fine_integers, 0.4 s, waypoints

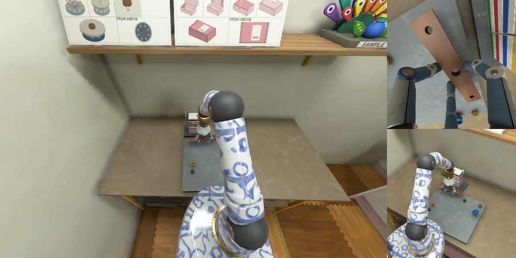R 537 99 81, 0 0 -100, 64 -77 0, 43, tips 0 -28 145, 29 16 147, -24 13 145. Base. Camera 18 152 776, 66 1 -75, 1 -100 0
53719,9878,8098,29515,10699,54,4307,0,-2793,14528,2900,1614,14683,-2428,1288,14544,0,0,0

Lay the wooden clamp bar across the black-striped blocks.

52435,9868,16057,29516,10699,58,2822,0,-2377,14395,1715,831,14305,-1862,1420,14432,-1,1,1
